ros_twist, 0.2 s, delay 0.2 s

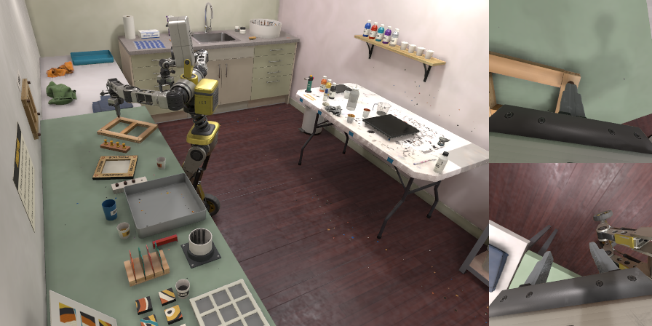R 319 -320 122, 0 0 -100, -99 13 0, 70. L 553 -37 55, 0 0 -100, -10 -100 0, 0. Base. Camera -581 1846 1097, 11 -82 -56, -98 -18 6

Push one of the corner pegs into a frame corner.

right_twist: {linear: {x: 0.000, y: 0.000, z: 0.000}, angular: {x: 0.00, y: 0.00, z: 0.00}}
right_gripper: {position: 0.070}
left_twist: {linear: {x: -0.002, y: 0.001, z: -0.039}, angular: {x: 0.01, y: 0.03, z: 0.00}}
left_gripper: {position: 0.000}
cmd_vel: {linear: {x: 0.000, y: 0.000}, angular: {z: 0.00}}
